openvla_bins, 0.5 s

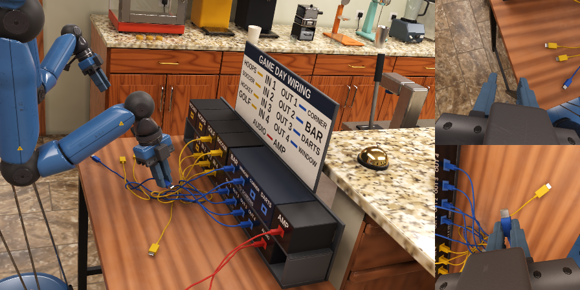R -146 96 1293, 23 87 44, -68 46 -57, 14. L -433 -225 1825, 47 82 32, -10 41 -91, 34. Base. Camera 1662, 14 -89 -44

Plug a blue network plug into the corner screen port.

178 131 137 125 56 105 0 128 128 128 128 128 128 92 128 128 128
